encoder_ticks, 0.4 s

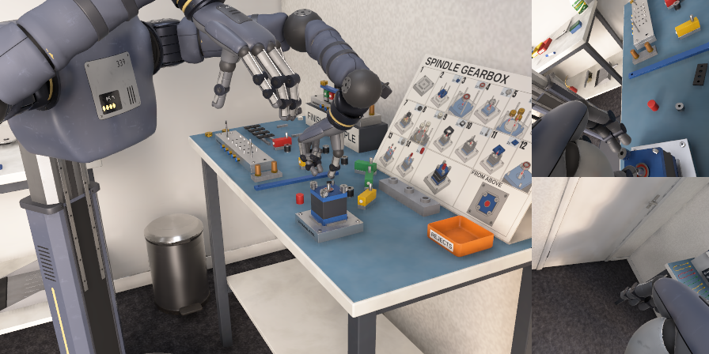R joints 100 43 -67 102 -109 98 -126, 560 -183 382, 0 0 -100, 100 0 0, 96, tips 15 -12 123, 21 106 124, 4 106 125, -13 107 122, -28 104 102. L joints 94 29 -106 78 116 -108 -147, 489 199 131, -1 0 -100, 96 -27 -1, 23, tips 15 -28 124, 24 -66 125, 6 -66 125, -10 -40 66, -21 -39 59. Torso joints 742. Base. Camera 939 -806 575, -47 80 -38, 87 49 -5
3181,2537,1287,3213,813,3159,616,96,15,-12,123,21,106,124,4,106,125,-13,107,122,-28,104,102,3114,2376,837,2933,3372,817,377,23,15,-28,124,24,-66,125,6,-66,125,-10,-40,66,-21,-39,59,742,0,0,2048

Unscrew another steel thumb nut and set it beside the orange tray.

3179,2536,1285,3215,811,3156,618,96,15,-12,123,21,106,124,4,106,125,-13,107,122,-28,104,102,3128,2261,785,2910,3288,815,170,23,15,-28,124,24,-66,125,6,-66,125,-10,-40,66,-21,-39,59,745,0,0,2048
